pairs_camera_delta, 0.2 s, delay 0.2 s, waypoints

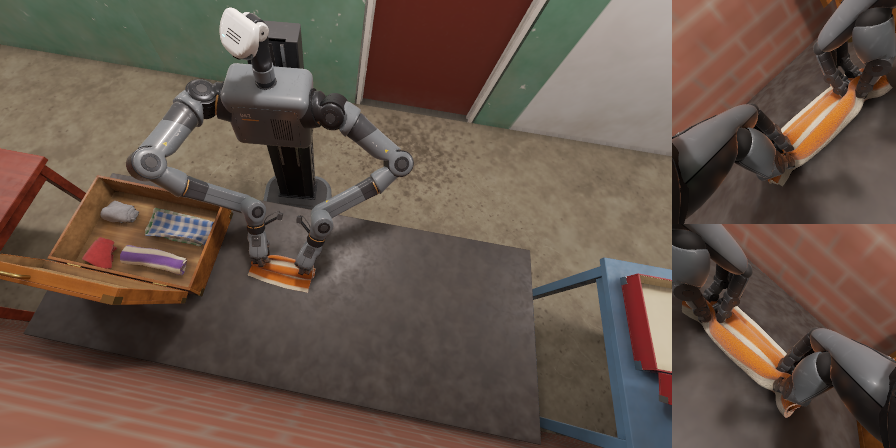R -272 132 1239, 2 48 88, -1 88 -48, 4, tips 18 36 123, 24 55 125, 6 58 124, -13 51 119. L -129 162 1230, -12 47 87, 41 -78 47, 2, tips 17 -35 124, 24 -54 126, 6 -55 124, -12 -45 119. Base. Camera 1999, 3 -39 -92

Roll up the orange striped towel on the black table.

R: position x=-8 y=+21 z=-21 rotation rx=+11.6 ry=+2.5 rz=-0.7 grip=-4 thumb thumb_x=+5 thumb_y=+39 thumb_z=-21 index index_x=-2 index_y=-26 index_z=-13 middle middle_x=+0 middle_y=-12 middle_z=-6 ring ring_x=+0 ring_y=-2 ring_z=-1 | L: position x=-5 y=+22 z=-21 rotation rx=+11.7 ry=+2.9 rz=-0.9 grip=-2 thumb thumb_x=+6 thumb_y=-42 thumb_z=-23 index index_x=-2 index_y=+28 index_z=-14 middle middle_x=+0 middle_y=+11 middle_z=-5 ring ring_x=+0 ring_y=+1 ring_z=-1 | base forward=+0 left=+0 turn_left=+0.0
